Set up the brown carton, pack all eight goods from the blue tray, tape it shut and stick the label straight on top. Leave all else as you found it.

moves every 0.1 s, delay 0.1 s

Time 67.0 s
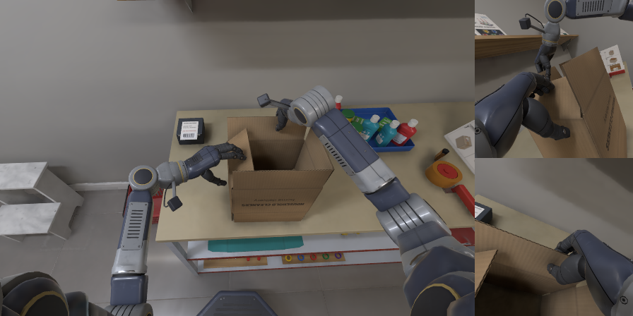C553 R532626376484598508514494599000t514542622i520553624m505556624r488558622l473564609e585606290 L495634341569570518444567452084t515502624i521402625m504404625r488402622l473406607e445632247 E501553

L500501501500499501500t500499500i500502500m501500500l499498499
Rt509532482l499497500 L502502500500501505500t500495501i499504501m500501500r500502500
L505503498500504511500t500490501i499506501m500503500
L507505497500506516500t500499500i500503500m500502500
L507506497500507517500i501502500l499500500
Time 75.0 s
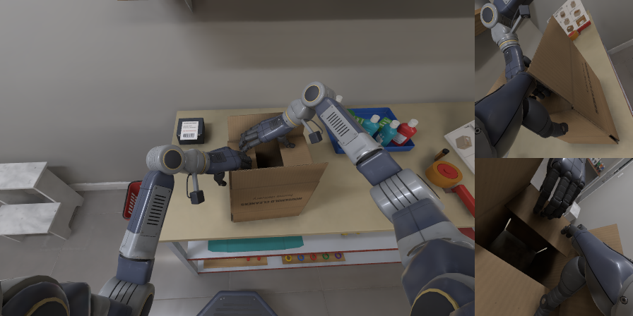C553 R524643366499600507401500488096t515464606i521630607m504632607r488630605l470624585e582598299 L498641339523596515411527463065t515493624i521413626m504413625r488412622l473413610e443631258 E501553

Rt501500501 L478464497t500498500m500501500r500502500l500500499
L471463496t500491500i500504500m500502500
Rm500495503l499501499 L478464492500497498500t500498500i500501500m500501500
L505463484499491492500t500501500i500501500m500501500l500501500
Rm500494503l499501498 L528462478498486488500l499496499
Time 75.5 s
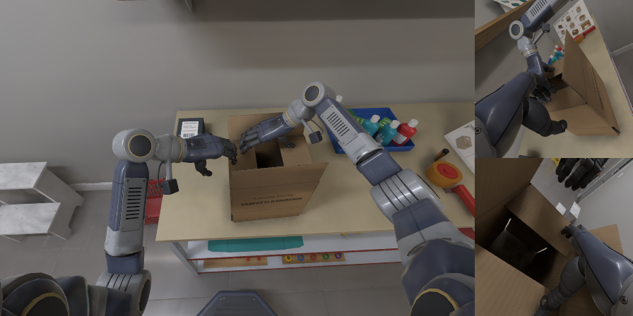C553 R524643366499600507401500488096t515463606i521630607m504631608r488630605l470624585e582598299 L488623336526595516414530459059t515489624i521415626m504414625r488414622l474416611e442630262 E501553

Rt502500501l499502498 L536460476497484488500
L535458477495484489500
L533457478492483492500l500500499
Rt501500500m501496502 L530459481490482497500l500500499e508485547
Rl500500501 L525463484488482502500l499498499
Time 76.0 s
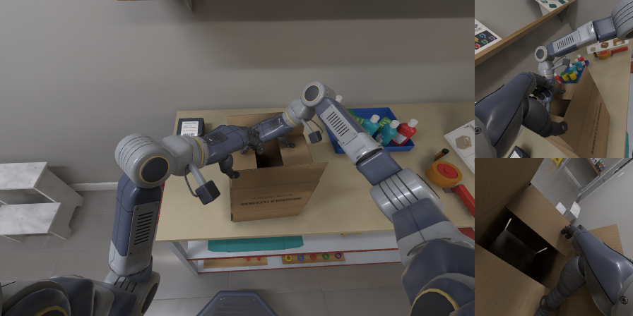C553 R524643366499600507401500488096t514463607i521630607m504629609r488630605l469626582e581598300 L505602325537591518435540436061t515491624i521415626m504415625r488414622l473415610e445630264 E501553

Rt501501500m501497501 L520470487488483505500
L515479490489484507500
Rt502501500 L513484491490486507500e514461549
Rm500498501 L511500489493485505500e495468537
Rl499501499 L508521489496482503500e483482521
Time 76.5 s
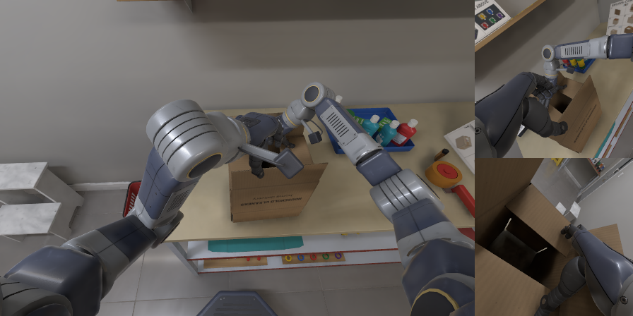C553 R524644366499600507401500488096t515464606i521630607m504629608r488630605l470625584e581598299 L515588318523597509458518411061t515491624i521415626m504415625r488414622l473416611e455613295 E501553

L506539489500485498500e473509495
Rm500499502 L503551490505490492500e464536461
L502546490506495490500l500501500e466542446
L501530492505498492500
Rt502500500m500499501 L501521495504499494500l499495498
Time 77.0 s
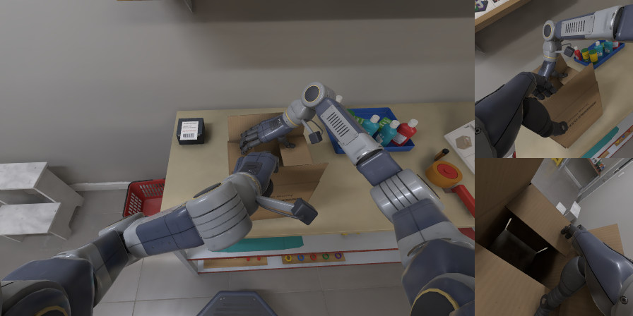C553 R525644366499600507401500488096t515464606i521630607m504629609r488630605l469625583e582598299 L518609313530594518479524405061t515491624i521415626m504415625r488414622l474419611e441620286 E501553

L501519497503499495500
Rm500500501 L500519497502499496500
Rt502499500m499500500 L500519497503499496500e488511457
L501516505502499496500e491506470
L501510523499499498500l500501500
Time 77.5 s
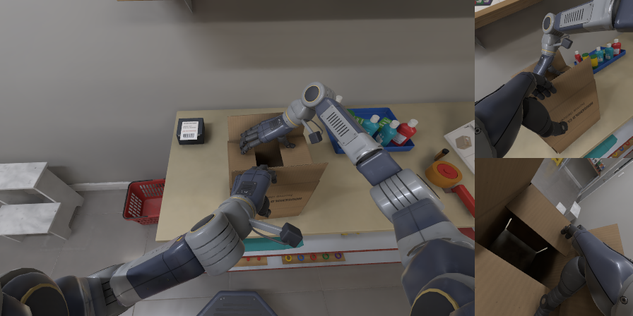C553 R525644366499600507401500488096t515463606i521630607m504629609r488630605l469625583e581598300 L519620312537590524484531406061t515491624i521415626m504415625r488414622l473416611e434629263 E501553

Rt502499499m500501500 L499508535496502500500l499496499e499496517
L497508538497506500500
Rm502501500l501500500 L493511535498508500500l499494498
L491515529500509500500r499497500
L492519522502509499500l499496498
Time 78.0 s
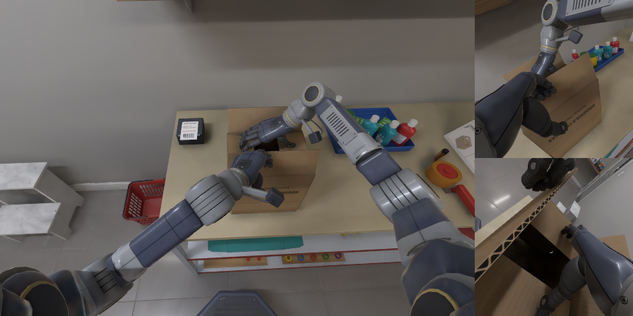C553 R525644366499600507401500489096t514463605i521630607m503631608r488630605l469626583e581598300 L517625330539590517476528407061t515491624i521415626m504415625r488417622l474415610e430627266 E501553

Rm502499501 L494523514504509498500r498496499l499497499
Rm503499501 L495527507506508498500l500501500e492504473
Rt503500499 L497529503507504497500l499497499e497505468
Rm502498501 L500523501506501497500r499496500e501504473
L500512500503500499500
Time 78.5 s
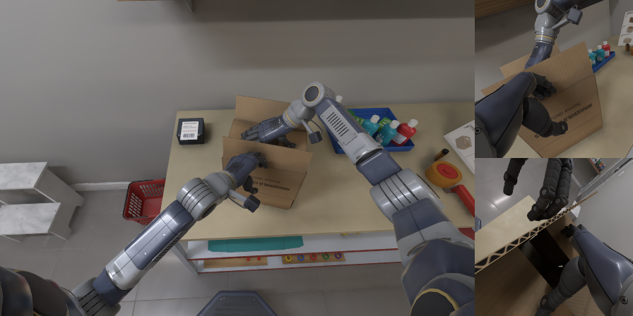C553 R525644366500600507401501489096t514463605i521630607m505632608r488630605l469625583e581598300 L515637336545587522467539414061t515491624i521415626m504415625r487415621l474418611e427629255 E501553

L500505499
hold
Rm501498502
Rm501497502 L499492496t500493500i500507500m500508500r500507501l499500499
L498471490t500488500i500511500m500512500r500512501l499505499
Rm500497502 L494460491499500502500t500488500i500512500m500512500r500512500e500498516
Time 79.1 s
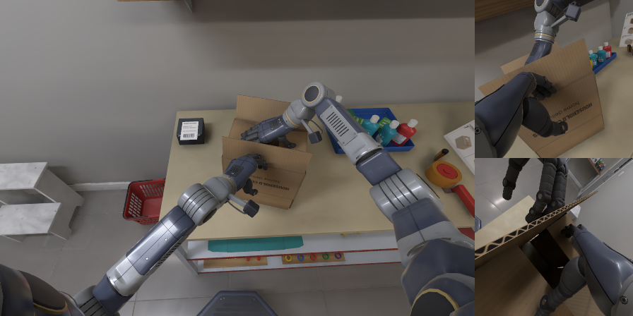C553 R525644366500600507401500489096t515463605i521630607m505632608r488630605l469625583e581598300 L515638335545586524467541415058t515490625i521417626m504417625r487416621l474417611e427629251 E501553

Rm499497502 L489466500498499506500t500490500i500506500m500505500r500506500l499503498e493493535
Rt501500500 L485472511497498509500t500497500i500505500m500505500r500505500l499506499
Rm498496502 L484472517497498510500t500497500m500503500l500503499
L482470519497498511500t500495499i500505499l500505500
Rt500501500 L481469519497497512500t500499500i500501500l500502500
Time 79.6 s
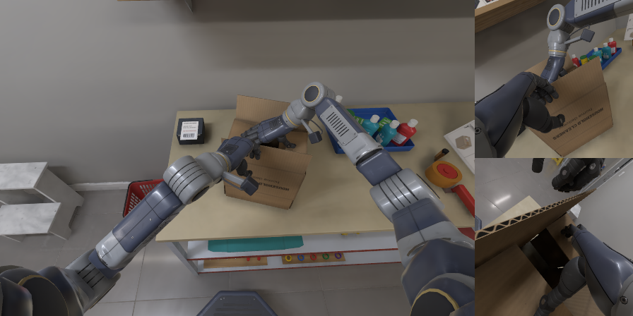C553 R525644366500600507401501488096t516463605i521630607m506631608r488630605l469625583e581598300 L508620338534592521465533413032t515477625i521430626m504430625r487430622l473426609e423624271 E501553

L482470519497497512500
Rm498497502 L488482521495495509500
L495496524494492505500e505479526
Rt500501500 L498503525494491502500e507485519
Rt500501500 L498506524494491502500e508489515
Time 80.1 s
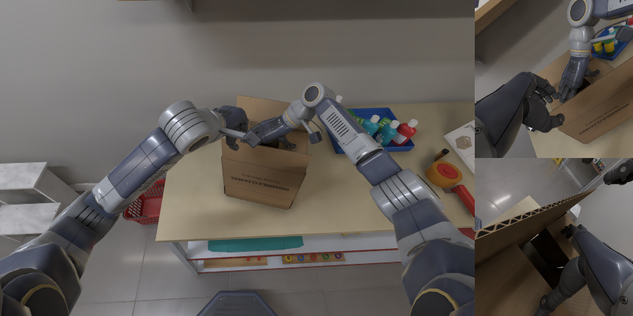C553 R525644366500600507401501489096t515463605i521630607m504630608r488630605l469625583e582598299 L500609349516598515468519407030t515476625i521431626m504431625r487430622l473428609e423608294 E501553

L498515514e505499503
L499524503499498500500e500510490
L499529497e498515484
L499528496501500500500
L499518498
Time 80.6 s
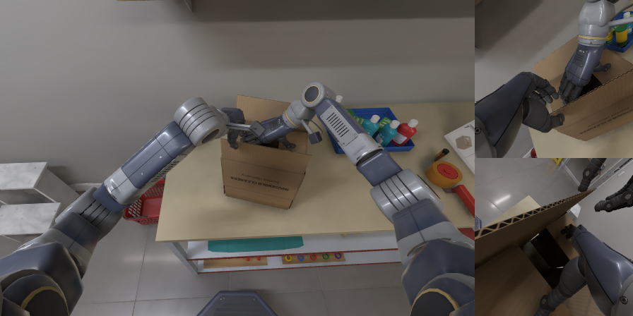C553 R525644366500600507401501489096t515463605i521630607m503630608r488630605l469625583e582598299 L499619355514599510476513404030t515476625i521431626m504431625r487430622l473428609e424609294 E501553

L500506499
hold
Rm500498501 Lt500496500i500505500m500503500r500504500l500503500
Rt500500499 Lt500495500i500506500m500505500r500506500l500505500
Lt500495500i500506500m500505500r500506500l500505500
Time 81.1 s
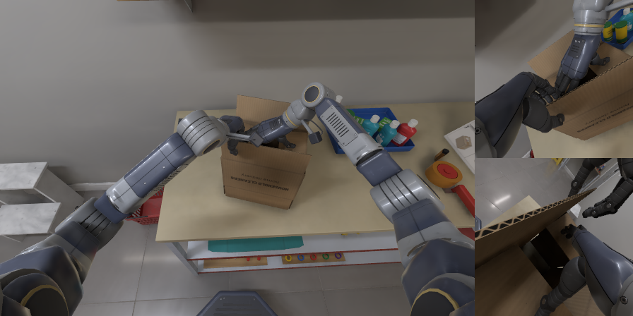C553 R525644366500600507401501489096t515463605i521630607m503630608r488630605l469625583e581598299 L499623355514599511476514404028t515475625i521432626m504431625r487431622l473428609e424612291 E501553

Rm501498501 Lt500495500i500507500m500505500r500506500l500505500
Lt500495500i500506500m500505500r500506500l500505500
Rt501500499 Lt500500499i500507500m500505500r500506500l500505500
Li500507500m500505500r500506500l500505500
Rt502500499 Lt500501500i500507500m500505500r500506499l500505500
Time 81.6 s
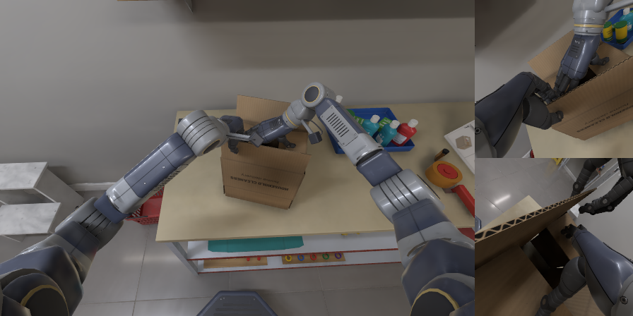C553 R525644366500600507401501489096t514463605i521630607m504630608r488630605l469625583e582598299 L499623355514599511476514404015t515470625i521441626m504439625r487441622l473436609e424612291 E501553

Lm500505500r500506499l500505500
Lm500505500l500505500
Rt502499499 Lt500498500i500502499m500503500r500502500l500505500
Lt501488497i499505498m500502499l500504500
L500500498500499500500t503475492i498514495m500505497r500504500l500506500
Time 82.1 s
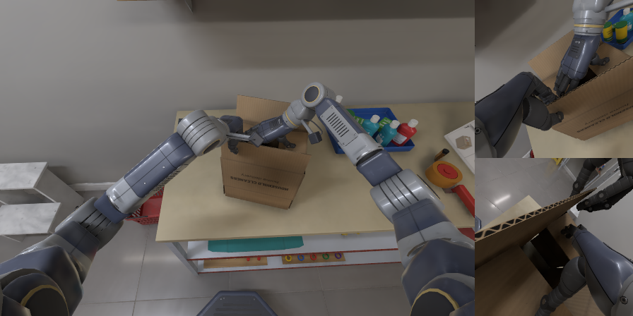C553 R525644366500600507401501489096t514463605i521630607m504630608r488630605l469625583e582598299 L499623355514599511476514404008t515471625i521450626m504447626r487449621l473445609e424612291 E501553

R502502499 L503499491500496500500t504464484i498519491m501508495
R504502499 L506499483500493500500t505465482i498521489m501508495
R505501500 L507499480500493500500t506465482i499523488m501507497r502507497l502503499
R505501500m499499502 L506499482500494500500r502508496l501504499
R505501501 L506499485500494500500l501503499
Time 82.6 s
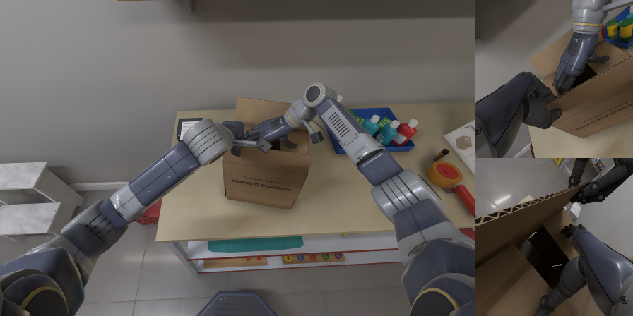C553 R526644366500600507401501488096t516463605i521630607m505630608r488630605l469625583e582598299 L501623349512599512483514402000t515464623i521452625m505451623r487451622l472450610e426614290 E501553

R504501501 L505499485500494500500r501506497
R504502501m498499501 L507499480500492500500
R505501501t499500500m498498501 L508499475500490500500e514501504
R506501501 L509499474500489500500e515500505
R506501500m498498501 L508499477500490501500
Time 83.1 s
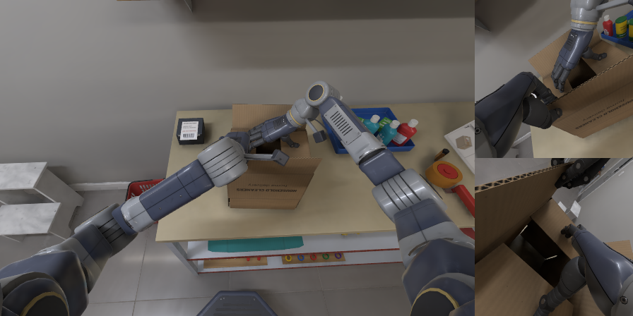C553 R528644366500600507401501488096t516463605i521630607m505631609r488630605l469625583e582598299 L505623340511598514497514401000t515465624i521452625m505452623r487453621l473452609e432616289 E501553

R505501500t498500500 L506499482499493501500
R505502501m499499500 L504499487499495500500
Rt497500500 L501499492500497500500
Lt504465482l499500500
hold
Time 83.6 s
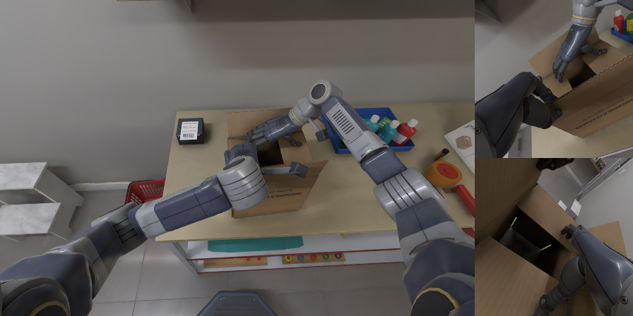C553 R529644367501600507401501489096t517463605i521630607m503629609r488630605l469625583e582597299 L508623332509598515509514401000t516465624i521452625m505452623r487453621l473452609e438616290 E501553

Rt496501500m500501500
Lt503471487i498519490m500504497r502505498
Rt496501500 Lt501488496i499507497m500502499r501502499
Lt500501500i500499500m500499500r500499500l500499500
Rm501500500 Lt500502500i500498500m500498500r499498500l499498500
Lt500503500i500498500m500497500r499496500l500497500
Lt500504500i500497500m500496500l500496500
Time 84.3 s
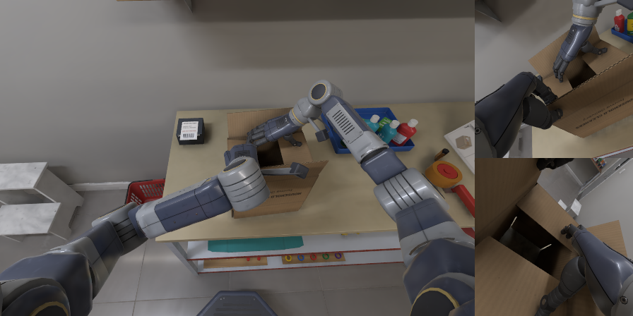C553 R530644367501600507401502489096t515463605i521630607m503630608r488630605l469625583e583597299 L508623332509598515509514401002t516466624i521450625m505450624r487451622l472451609e438616291 E501553

Lt500506500i500490499m500490500r500489500l500486500
Lt500502500i500486499m499490501r501492499l500489500
Rm501500500 Li500486499r501492499l500493500
Li500495500r501495500l500495500
L500498500t499503501i500498501m499495501r500492500l500492500
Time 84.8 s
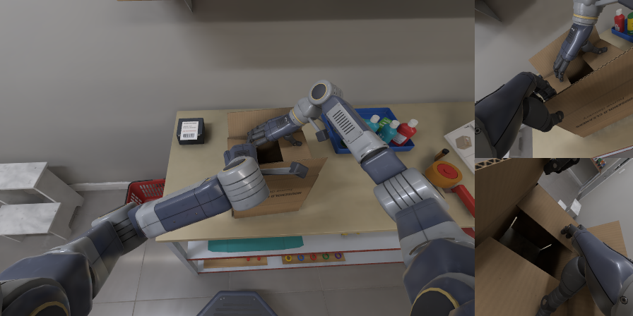C553 R530644367501600507401502489096t513463605i521630607m504630608r488630605l469625583e583597299 L508623332509598515509514401019t516471624i521435625m505438625r487440621l472438609e438616291 E501553

Rm501500500 L502489500502499500500
Rt500501500 L503478501505499501500
Rt501500500 L504472502507499501500t500501500
L505472502507499501500t500502500i500499500m500498500r500498500l500498500
L515477496506504500500t500510500i500490500m500489500r500490500l500490500e512486516
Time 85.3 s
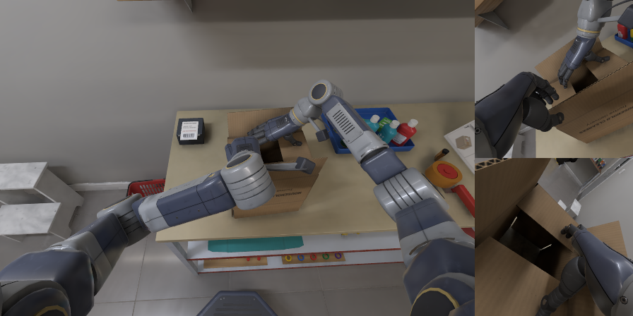C553 R530644367501600507401501489096t514463605i521630607m504631608r488630605l469625583e583597299 L509615333508597521510520403026t515474625i521433625m504433626r487432621l472430609e442613295 E501553

L525483489505510500500t500518500i500483500m500484500r501483500l500483500
L525494483503512496500m500485500
L519504480502512492500
L515510479502511490500r500498500
L514511478502511489500i500499500
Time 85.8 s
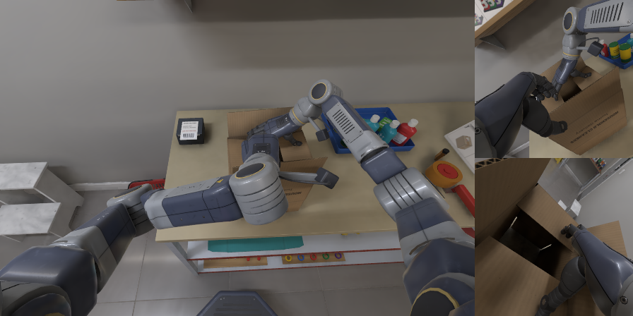C553 R530643367501600507401501489096t514463605i521630607m504631608r488630605l469625583e582597299 L519609327517595527497528404060t515491625i521416626m504416626r488415621l472413609e445611298 E501553

Rt501500500 L514511479502511489500e482516478
L516512481501510490500
L523519490500506493500
L529525500
L521519504
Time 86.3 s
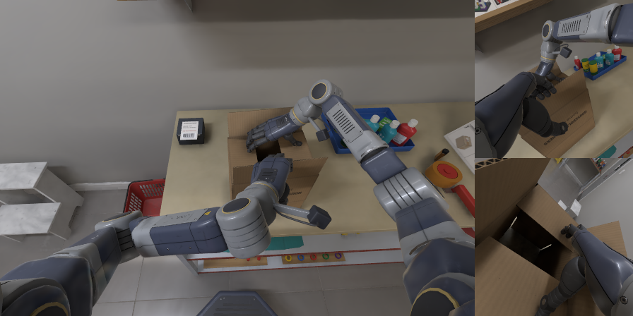C553 R530643368501600507401501489096t514463605i521630607m504630608r488630605l469625583e583597300 L530616318538589524485532406062t515492625i521415626m504415626r488415621l472412609e439619287 E501553

L508507503
L499500511499500500500
Rm500499501 L496499521497501500500e494492509
L495501526496503501500
L494504527497505501500
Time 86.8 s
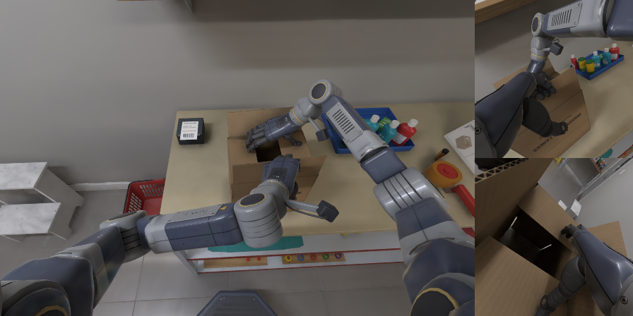C553 R530643368501600507401501489096t514463605i521630607m504631608r488630605l469625583e583597300 L535621323538590522484530406062t515492625i521415626m504415626r488415621l472412609e440618289 E501553

L493509526500506500500
Rt504500500 L493514524501506499500r499498501
Rt505500500 L496512515501505499500l499498500
Rt506500500 L499506506500502500500r499497500l499497500
Rt506500500
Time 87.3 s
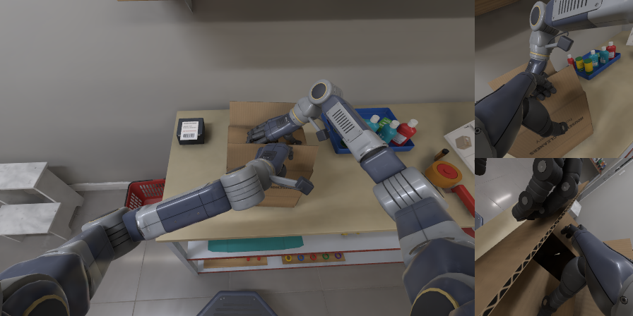C553 R530644368500600507401501488096t512463605i521630607m504631608r488630605l469625583e583597300 L533625335540590518475530408062t515492625i521415626m504415626r488416622l473414610e433617288 E501553

Rt507500500 Ll499498499
R501502498 L500500500t500497500i500503500m500504500r500502500l499499499
Rt507500500m501499501 L500486494t500489500i500511500m500512500r500511500l499508499e500494509
L499470490t500489500i500512500m500512500r500512500l500511500e504488517
L491468500500497506500t500489500i500510500m500506500r500505500l500511500
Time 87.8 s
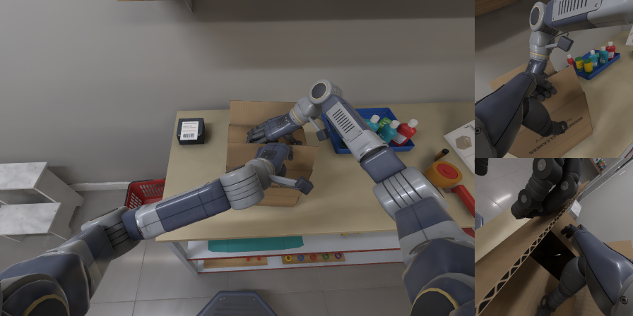C553 R530643368500600507401501488096t515463605i521630607m504631608r488630605l469625583e583597300 L532623334540590518475529408054t515488625i521419626m504420626r488421622l472416609e434616290 E501553

Rm500498501 L482475513500493513500t500497500m500505500r500503500l500505500
L478479520500491516500t500497500l500503500
Rt502501500 L477482522499491515500t500498499i500503499m500502499r500502500
Rt501501500m499498501 L473491527498488510500t501490498i500505499m500503499
L470501530496484504500t500499500i500499500m501500500e495491506
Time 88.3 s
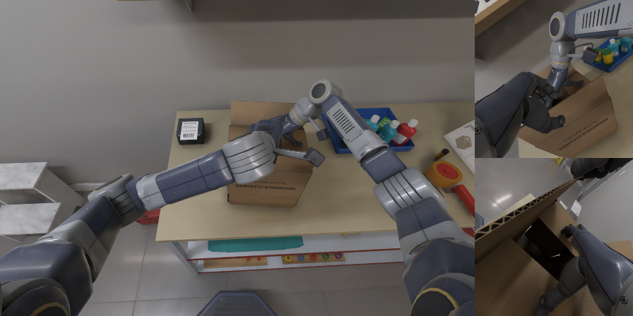C553 R530643367500600507401501488096t517462605i521630607m505631608r488630605l469625583e583597300 L522610341518596521481524405034t515478624i521430625m504429625r488429622l473427609e438604303 E501553

Rt500501500m498498501 L478514519496489501500i500498500
L491524504496496501500
Rt500501500 L499528496496499501500t500501500
Rt500501500 L501526496496500500500m499500500
Rt500501500 L501517497497500500500
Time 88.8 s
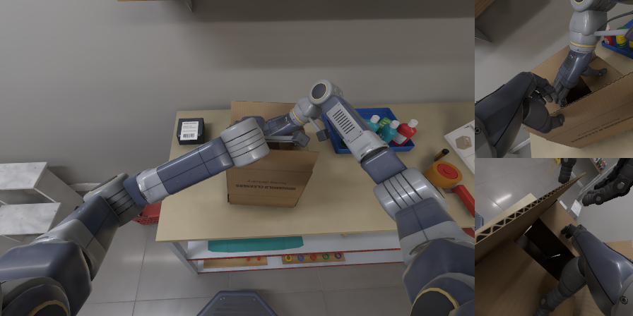C553 R530643367501600507401501488096t516463605i521630607m504630608r488630605l469625583e583597299 L513618349511598516496516401032t515477624i521430625m505430625r488429622l473427609e436606301 E501553

hold
Rt500501500
Lt500497500i500502500m500504500r500503500l500503500
Lt500496500i500503500m500505500r500505500l500505500
Lt500496500m500505500r500505500l500505500
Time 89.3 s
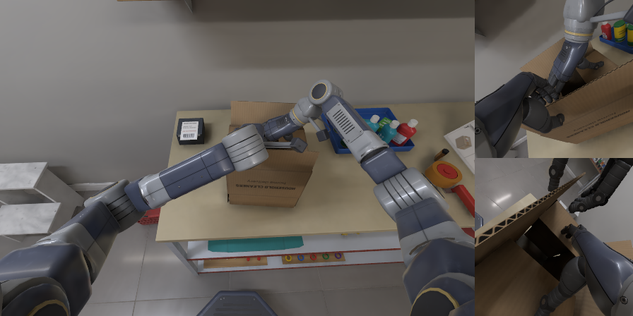C553 R530643367500600507401501489096t515463605i521630607m504630608r488630605l469625583e583597299 L513623348511599513496513401029t515475624i521431625m504432625r488431622l473429609e436608300 E501553

Rt500501500 Lt500496500i500503501m500505500r500505500l500505500
Lt500496500i500503501m500505500r500505500l500505500
Lt500496500i500504500m500505500r500505500l500505500
Lt500501500i500506500m500505500r500505500l500505500
Lt500502500i500506500m500506500r500505500l500506500
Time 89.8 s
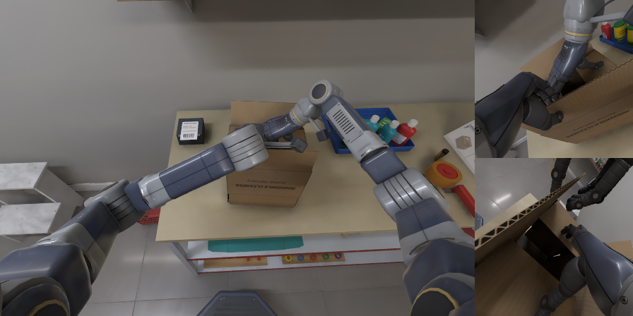C553 R530643367500600507401501489096t514463605i521630607m503630608r488630605l469625583e583597299 L513623348511599513496513401018t515471625i521436626m504440626r488439622l473437609e436608300 E501553

Li500506500m500506500r500505500l500506500
Rm500499500 Li500507500m500506500r500505500l500506500
Li500506500m500505500r500505500l500505500
Rm500499501 Li500507500r500505500
Rt501501500 Lt501489498i500505498m501503499r500503500
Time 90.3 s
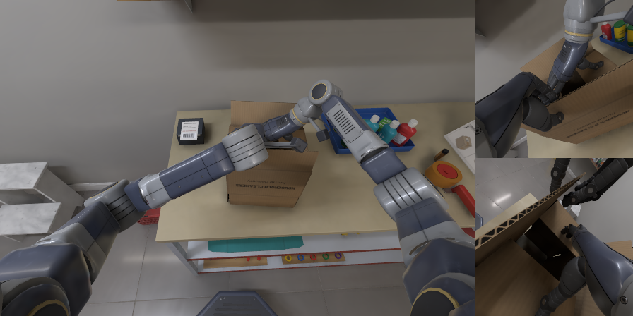C553 R530644367501600507401501489096t514463605i521630607m503630607r488630605l469625583e583597299 L513623348511599513496513401010t515473624i521446626m504449626r488447622l473446610e436608300 E501553

Lt500495500i500503500m500501500
Rm501499501 Lt500496499i500502499m500501499r500502500l500502500
Rt502501500 Lt502484495i499508497m500504498r500504500l500505500
L500500499t504470488i498516493m501508496
L503500491503498500500t505464483i498518491m501509495
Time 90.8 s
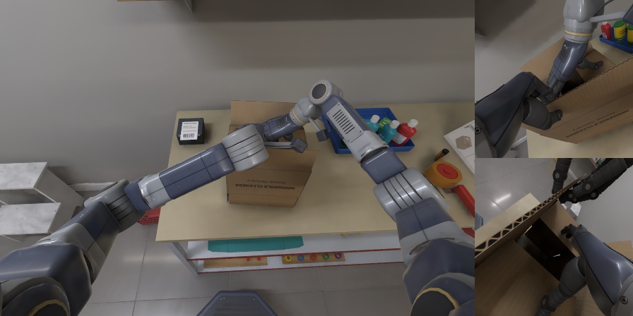C553 R530643368500600507401501489096t514463605i521630607m503631608r488630605l469625583e583597299 L513623348511599513496513401001t515467624i521452624m504451625r488451622l472449610e436608300 E501553

L506499481506495500500r501506497l501503499e506503498
Rt502501500 L509500475504493500500t505465482i497519490m501511495r501507496e512503500
L510500474502492500500i497520490e518502501
L510500476500492500500l502502499
L508500480500493500500i498521489m503510494r502505498l501501499
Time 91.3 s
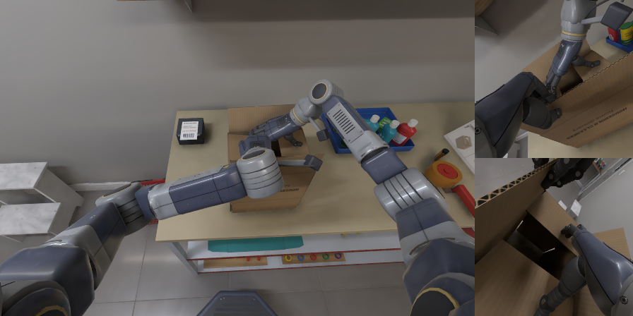C553 R530643367501600507401501489096t516463605i521630607m505630608r488630605l469625583e583597299 L517623338509598520506519402000t515465623i521453625m502453625r487453621l472452609e441609299 E501553

Rm499499501 L505500485500495500500
Rm498499501 L502500488499497500500t503471487i498517492m502508495r501503499
Rt498501500 Lt501488496i500506497m500503498r500501499
Rt497500500 L500500496t500501500i500499500m500499500r499499500l500499500
Rt496500500 Lt500502500i500498501m500498500r499498500l500498501
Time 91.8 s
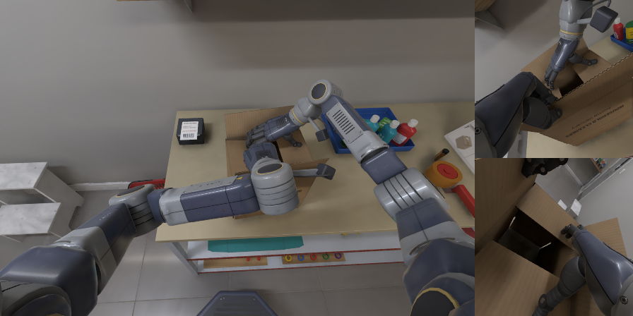C553 R530643367501600507401502489096t518463605i521630607m504630608r488630605l469625583e583597299 L519623333508598520513519403000t515466624i521453625m502453625r487453621l473452608e446610299 E501553

Lt500502500i500494502m500497500r499496500l500496501
Rt496501500 Lt500503500i500493502m499496500r500496500l499496500
Rt496501500 Lt500505500i500488500m499488500r500488500l498488500
Rt496501500 Lt500502501i500489499m501488500l499488500
Lt500498500i500487498m502489499r500492499l501493500
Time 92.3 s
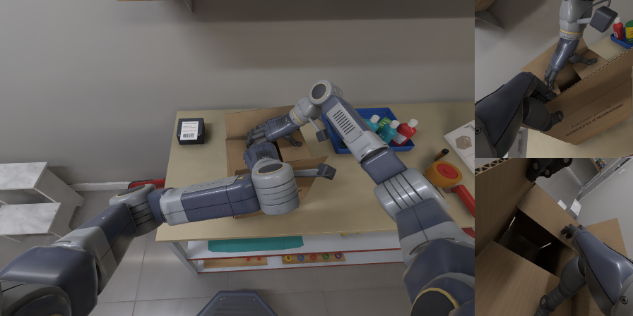C553 R530643367501600507401502489096t515463605i521630607m503630608r488630605l469625583e583597299 L519623333508598520512519403014t515471624i521442627m501442625r486443622l472443609e447610299 E501553

Rm501499500 Li500493497m502497500r501496500l501496500
L499497499t500498500i500500499l500497500
L499479499503500501500i500504501m501502501
L501461498505500501500t500497500i500498501m501503500r500503500l500504500e511482516
Rm502499501 L507468493501501497500t500495500i500503501m500505500r500505500
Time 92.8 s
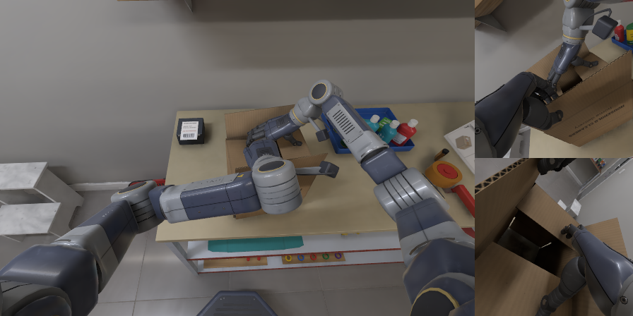C553 R530643367501600507401502489096t514463605i521630607m503630608r488630605l469625583e583597299 L519617333507597522512521403017t515469624i521436625m504437626r487437622l472436609e448608300 E501553

Rt499501500 L512488487494503494500i500505500m500505500r500505500l500505500
Rt500501500 L514498485491503492500t500496500i500505500m500505500r500505500l500505500
L514499486490503492500t500496500i500506500m500505500r500505500l500505500
L514503492490502495500t500496500i500505500m500505500r500505500l500505500
L514508498490501498500t500496500i500506500m500505500r500504500
